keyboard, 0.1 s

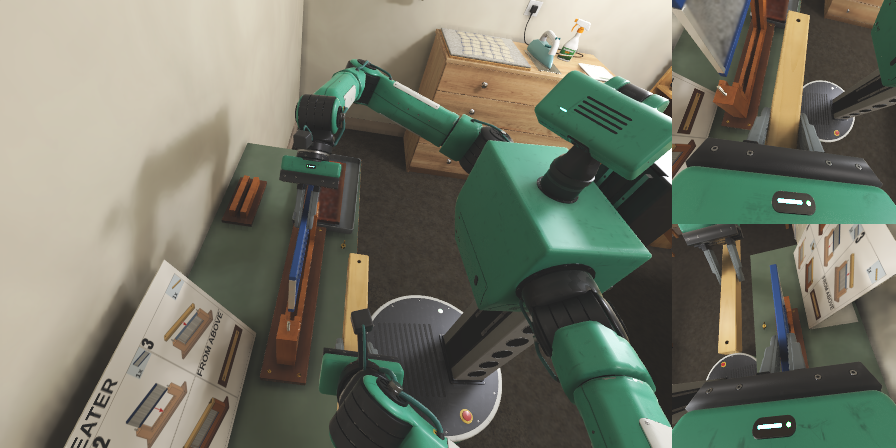R -1 493 443, -6 72 -69, -100 0 8, 12. L 101 559 225, 6 73 68, 100 0 -8, 40. Base. Camera 786, 9 74 67, 99 -12 0

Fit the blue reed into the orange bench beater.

R> f3 x11 L> x10
